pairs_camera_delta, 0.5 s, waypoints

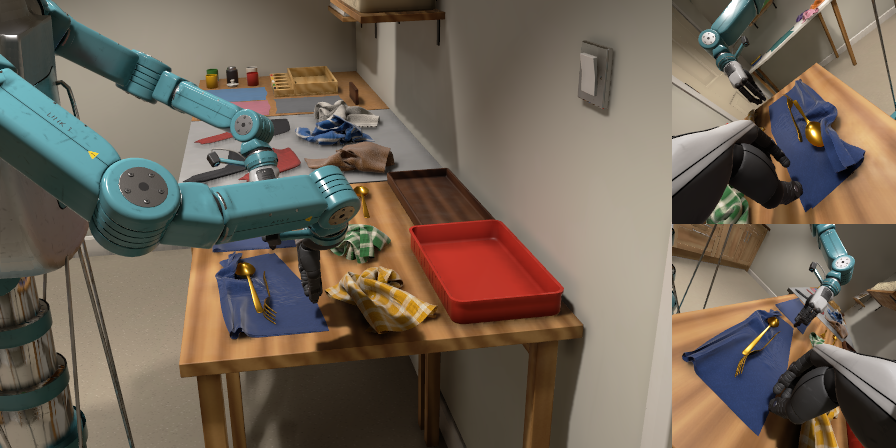R -37 109 1214, 3 93 36, -19 -35 92, 6, tips 15 36 125, 21 58 125, 4 58 125. L -130 29 1459, 3 93 36, -41 -32 86, 13, tips 15 -27 124, 15 -67 125, 6 -44 74. Base. Camera 603, -3 -93 -37

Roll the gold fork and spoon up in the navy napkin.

R: position x=+0 y=+0 z=+0 grip=+62 thumb thumb_x=+0 thumb_y=-48 thumb_z=-2 index index_x=-6 index_y=+49 index_z=-2 middle middle_x=+2 middle_y=-16 middle_z=-49 | L: position x=+0 y=+0 z=+0 thumb thumb_x=+0 thumb_y=+0 thumb_z=+0 index index_x=+0 index_y=+0 index_z=+0 middle middle_x=+0 middle_y=+0 middle_z=+0
